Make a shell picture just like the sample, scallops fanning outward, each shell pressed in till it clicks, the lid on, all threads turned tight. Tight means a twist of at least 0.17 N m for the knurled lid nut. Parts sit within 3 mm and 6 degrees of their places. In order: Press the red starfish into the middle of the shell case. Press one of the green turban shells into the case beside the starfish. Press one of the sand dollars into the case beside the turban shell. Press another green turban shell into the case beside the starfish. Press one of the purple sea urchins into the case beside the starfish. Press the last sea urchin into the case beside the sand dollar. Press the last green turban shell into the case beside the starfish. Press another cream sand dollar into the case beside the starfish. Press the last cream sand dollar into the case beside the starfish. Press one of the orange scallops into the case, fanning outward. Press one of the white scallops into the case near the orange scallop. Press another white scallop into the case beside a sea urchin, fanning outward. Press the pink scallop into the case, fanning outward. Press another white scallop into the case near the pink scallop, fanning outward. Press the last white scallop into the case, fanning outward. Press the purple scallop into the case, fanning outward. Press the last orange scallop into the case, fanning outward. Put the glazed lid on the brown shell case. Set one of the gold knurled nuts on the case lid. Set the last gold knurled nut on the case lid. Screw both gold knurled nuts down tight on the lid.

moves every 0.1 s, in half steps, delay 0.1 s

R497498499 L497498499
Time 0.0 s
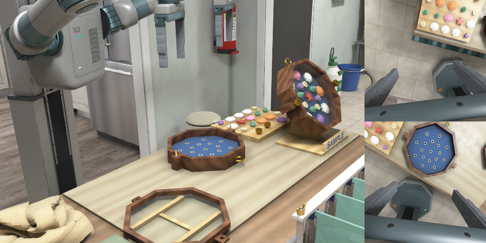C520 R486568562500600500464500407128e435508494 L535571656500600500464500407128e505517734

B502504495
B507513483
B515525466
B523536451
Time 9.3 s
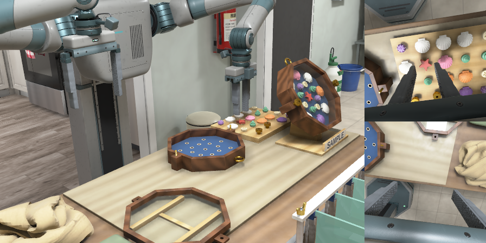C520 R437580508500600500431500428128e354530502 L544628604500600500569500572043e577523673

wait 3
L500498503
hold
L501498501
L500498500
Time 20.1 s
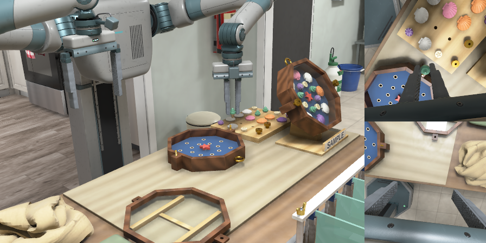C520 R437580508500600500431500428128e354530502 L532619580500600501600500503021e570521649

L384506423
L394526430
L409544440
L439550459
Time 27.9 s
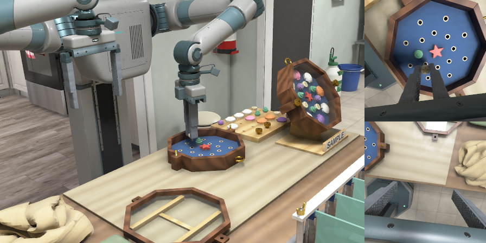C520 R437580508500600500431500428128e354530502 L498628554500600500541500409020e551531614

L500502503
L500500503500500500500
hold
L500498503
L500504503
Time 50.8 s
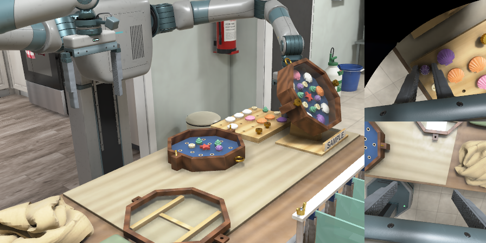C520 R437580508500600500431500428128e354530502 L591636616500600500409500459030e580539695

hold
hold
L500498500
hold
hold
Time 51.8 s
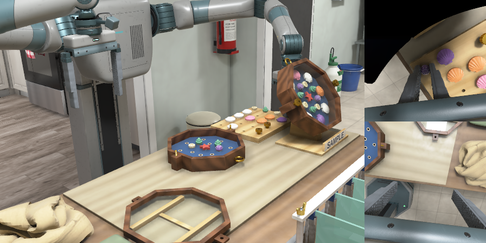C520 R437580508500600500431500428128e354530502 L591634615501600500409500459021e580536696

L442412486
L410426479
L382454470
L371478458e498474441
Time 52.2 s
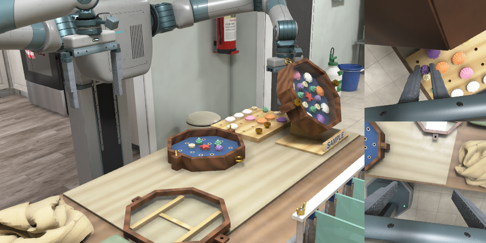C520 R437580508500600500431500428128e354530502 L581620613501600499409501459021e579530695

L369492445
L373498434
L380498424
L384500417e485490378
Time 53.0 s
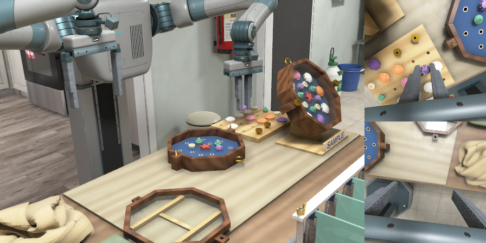C520 R437580508500600500431500428128e354530502 L540619587501600500409501459021e574525657

L397498402e449504369
L399498401e443506374
L399500401e437506380
L399498401e431510383
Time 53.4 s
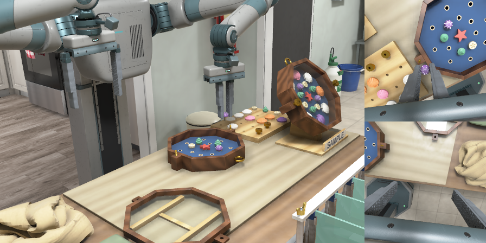C520 R437580508500600500431500428128e354530502 L523619570501600501409501459021e565525635

L399502401e424516384
L401510403e421524390
L412528415e427534404
L429544432e438538424
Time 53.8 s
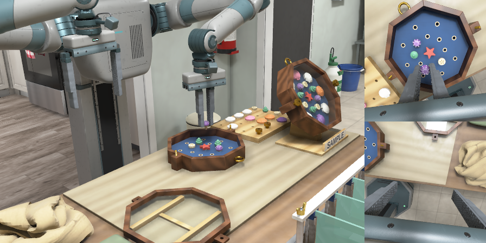C520 R437580508500600500431500428128e354530502 L506620553501600501409501459021e552528616

L454550458
L478544480
L492526494
hold
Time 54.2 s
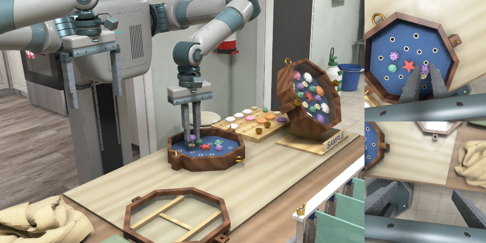C520 R437580508500600500431500428128e354530502 L498628545501600500409501459021e546533610

hold
hold
hold
hold
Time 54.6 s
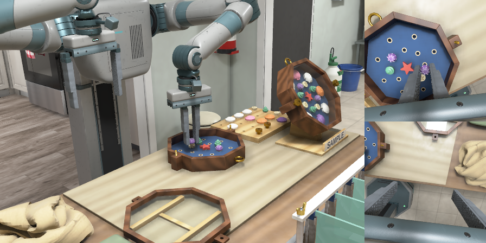C520 R437580508500600500431500428128e354530502 L498629545501600500409500459021e546533610

L503498503
hold
hold
L501498504
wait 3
L500510503
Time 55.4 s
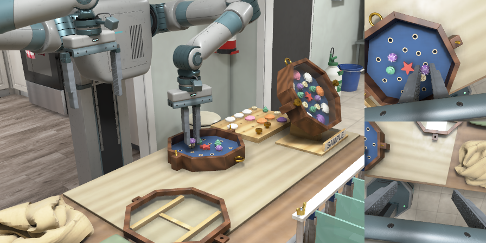C520 R437580508500600500431500428128e354530502 L498629545501600500409500459021e546533610

L500524503
L499534504
L500536503
L500542503
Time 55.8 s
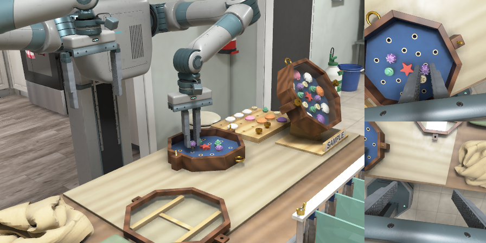C520 R437580508500600500431500428128e354530502 L498632546501600500409501459021e546536609

L500546503
L500536503
hold
hold
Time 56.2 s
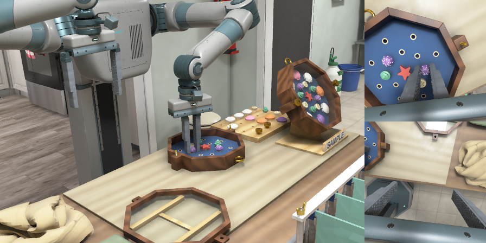C520 R437580509500600500431500428128e354530502 L498636545500600499409500459021e546539609

hold
hold
hold
L501514504
L501500504501500501510
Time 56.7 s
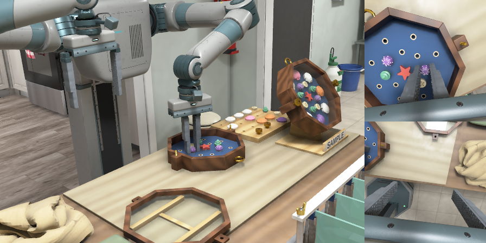C520 R437580508500600500431500428128e354530502 L498636545501600499409500459021e546539609

L501496504501500501506
hold
L499492504
L497490506
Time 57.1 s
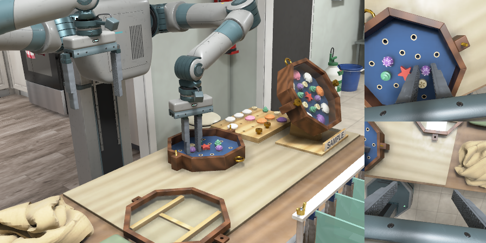C520 R437581508500600500431500428128e354530502 L499637545500600500409500459027e547539609

L497482503
L501466504
L514442517500498500500
L532424539500494500503e530442540
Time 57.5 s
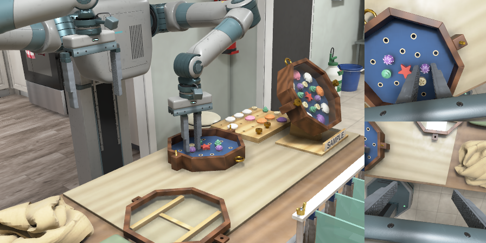C520 R437580508500600500431500428128e354530502 L498633546500600500409500459027e547536610

L555432569500486500500
L575452592500480500500
L586478606500476500500
L591492609500474500500
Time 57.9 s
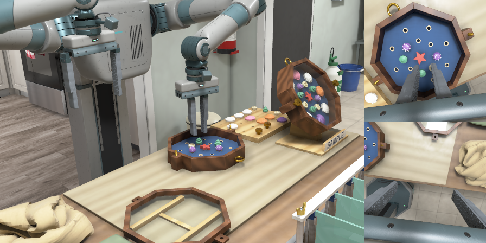C520 R437580508500600500431500428128e354530502 L508623557500600499412500452030e558527624

L591498612501472501500e569490612
L591498612503472500500e564488619
L590498613503472500500e557492620
L591498612501472499500e551496625
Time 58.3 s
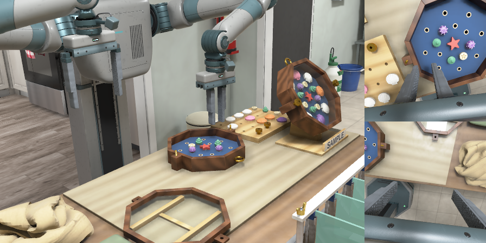C520 R437580508500600500431500428128e354530502 L522622573500600499420500440030e567525639

L591498612500472500500e546500631
L593500613500472500500e539502635
L593500613501472501500
L593498613501472499500
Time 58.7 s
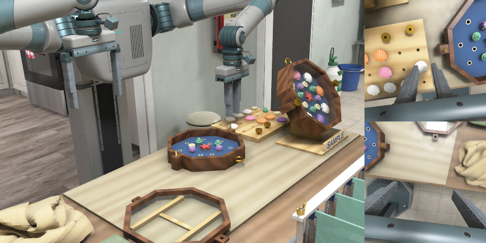C520 R437580508500600500431500428128e354530502 L539622594500600499433499426030e577525669

L591498612501472499500
L591498612501472499500e507508637
L591500612501472499500e500512636
L590502611501474499500e493514631
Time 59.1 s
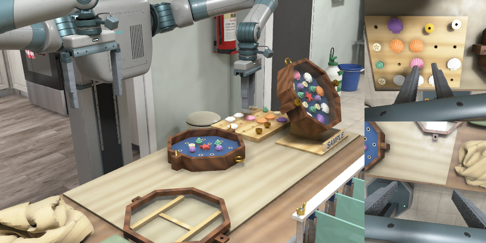C520 R437580508500600500431500428128e354530502 L555622613500600499446499416030e579527693

L584512605501474499500e489522619
L577522595500476500500
L557530568500480500500
L535532542501486499500
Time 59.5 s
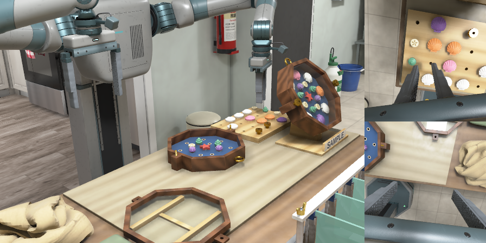C520 R437580508500600500431500428128e354530502 L570625630500600499459499409030e577531713

L515524519501492499500
hold
L499502501
hold
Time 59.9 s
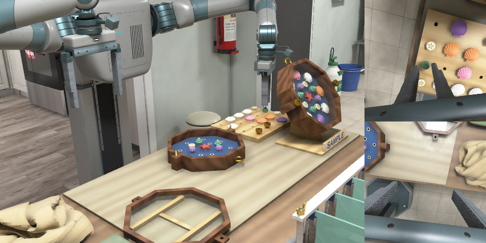C520 R437580508500600500431500428128e354530502 L573629634500600500464500407030e577533714

hold
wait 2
L497498500
hold
hold
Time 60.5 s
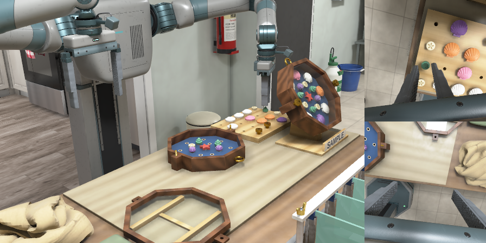C520 R437580508500600500431500428128e354530502 L573629634500600500464500407030e577533714

hold
L497522500
L497540500
L499548501
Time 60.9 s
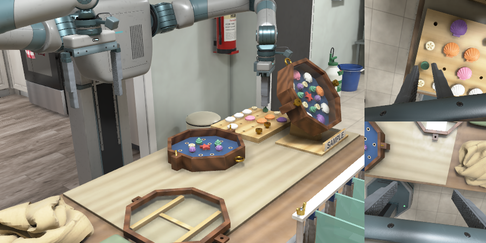C520 R437580508500600500431500428128e354530502 L572632633500600500464500407030e577534713

L500536500
L501520501
hold
hold
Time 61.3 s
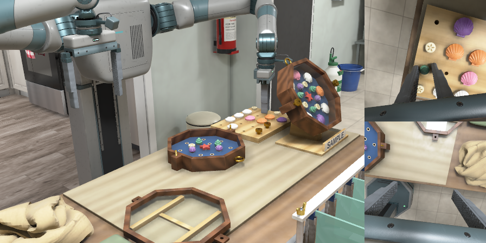C520 R437580508500600500431500428128e354530502 L572636633500600500464500407030e578536712

L499500501500500500481
hold
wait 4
L499488501
L497474500e499484499
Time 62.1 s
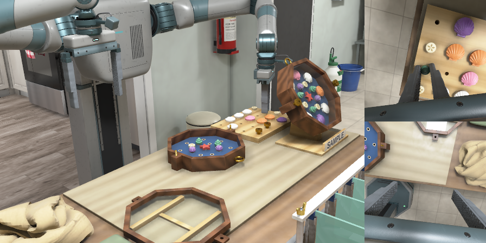C520 R437580508500600500431500428128e354530502 L573636633500600500464500407021e578536712

L496446496e497474500
L488424487e496460493
L470416460
L448424431
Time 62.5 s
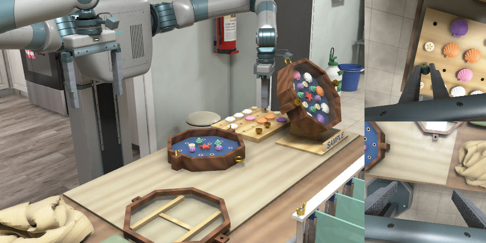C520 R437580508500600500431500428128e354530502 L572628632500600500464500407021e577531711

L430446404
L420472391
L416488387e505476359
L413496387e497480353
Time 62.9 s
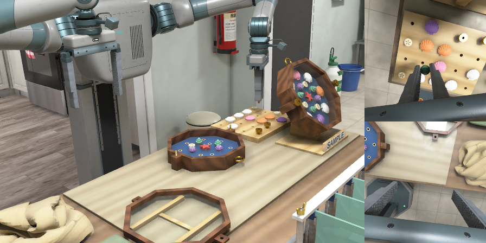C520 R437580508500600500431500428128e354530502 L562619618501600501464501407021e578526698

L414498385e490484354
L414500385e483490358
L414500385
L416498387
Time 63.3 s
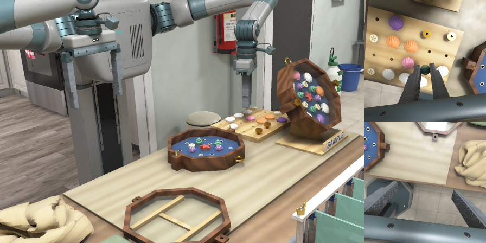C520 R437580508500600500431500428128e354530502 L546619596501600501464501407021e576522666

L416498387
L416498387e453504368
L416500387e446502372
L414498385
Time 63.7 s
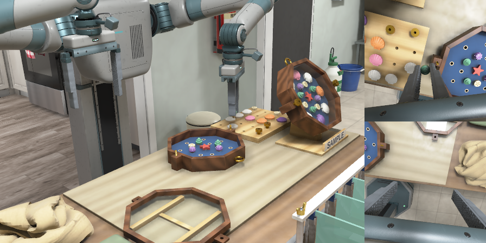C520 R437580508500600500431500428128e354530502 L531619576500600501464501407021e568523643

L414498385
L416500387
L417504388
L420512391
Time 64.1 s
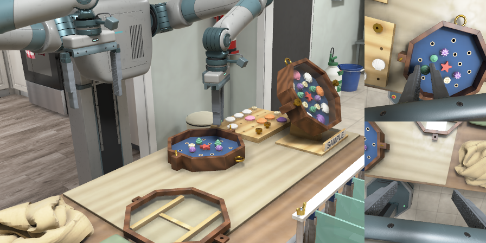C520 R437580508500600500431500428128e354530502 L517619556500600501464501407021e557525623

L430530407e427534410
L448546428
L470548457
L486540480
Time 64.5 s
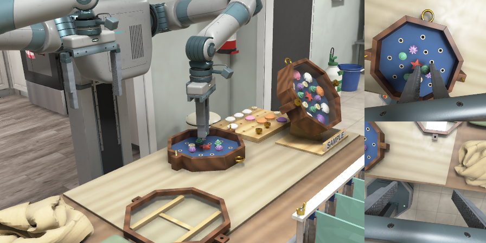C520 R437580508500600500431500428128e354530502 L506625541500600501464501407021e546531609

L496522496
hold
hold
L500500503
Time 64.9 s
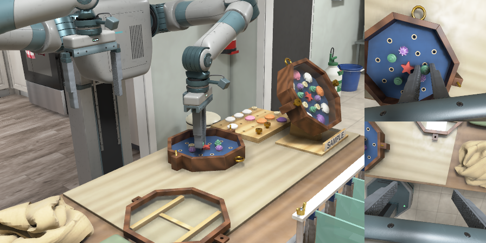C520 R437580508500600500431500428128e354530502 L505629539500600500464500407021e545533609

hold
hold
hold
hold
L501496504
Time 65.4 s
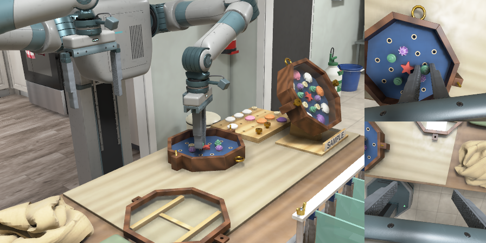C520 R437580508500600500431500428128e354530502 L505629539500600500464500407021e545533608

hold
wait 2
L501512504
L501524504
L501534504
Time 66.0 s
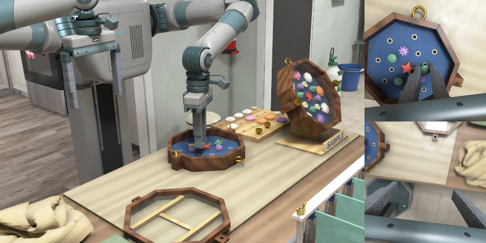C520 R437580508500600500431500428128e354530502 L505630539500600500464500407021e545534609

L500536503
L500542503
L500548503
L500536503
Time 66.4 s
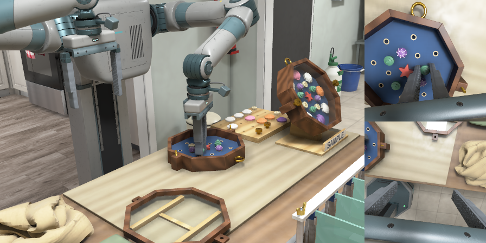C520 R437580508500600500431500428128e354530502 L505636539500600500464500407021e545538608

hold
hold
hold
L501530504
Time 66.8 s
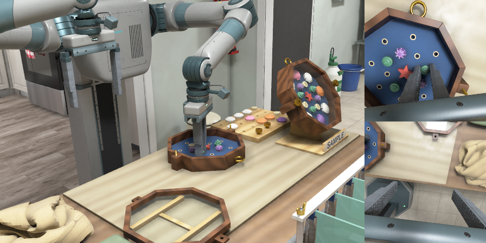C520 R437580508500600500431500428128e354530502 L505637539500600500464500407021e545539608

hold
L501522504
L501506504
L501498504501500501510
L501498504500500500506
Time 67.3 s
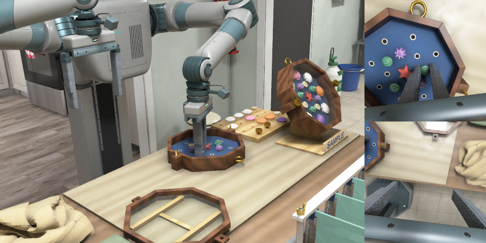C520 R437581508500600500431500428128e354530502 L505637539500600500464500407023e545538608

hold
hold
L500486503
L500474503
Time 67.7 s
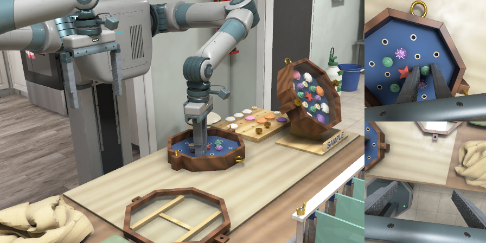C520 R437580508500600500431500428128e354530502 L505636539500600500464500407027e545538608

L505452511500496500500
L516430531500492500500
L533426560500486500503e541442552
L551442593500476500500e559442576
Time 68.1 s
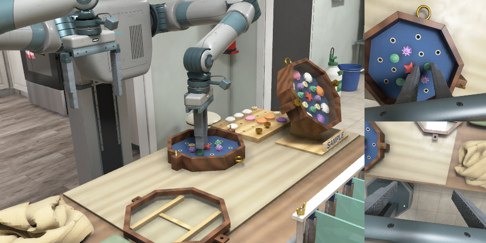C520 R437580508500600500431500428128e354530502 L507627543501600500468500405030e549531613

L563464614501470501500e570454593
L571484626501464501500
L573494627501462501500
L575500627501460501500
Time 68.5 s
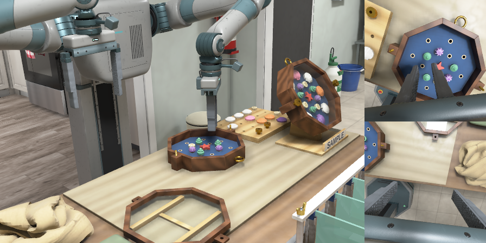C520 R437580508500600500431500428128e354530502 L519622563500600499486500401030e561524630

L578500625501460501500e561486619
L584500622500462500500
L588498618501462499500
L593498613501462499500
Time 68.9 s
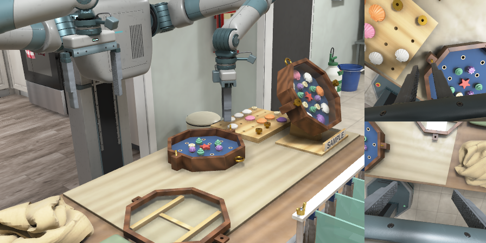C520 R437580508500600500431500428128e354530502 L533622583500600499509499400030e572521652

L597498609503460500500e536502629
L603498604501460501500e529504631
L609498598500462500500e520506628
L613500594500462500500e515512622
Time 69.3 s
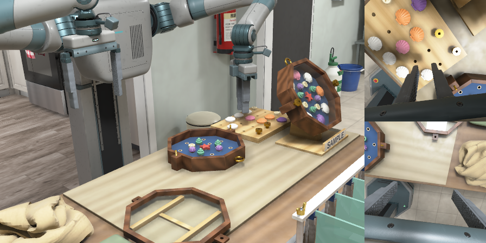C520 R437580508500600500431500428128e354530502 L550622601500600499532500405030e577522675

L616500591501462499500e509514616
L617500590501460499500e504516608
L613506586501462499500e501524599
L606516578501462499500e501544591
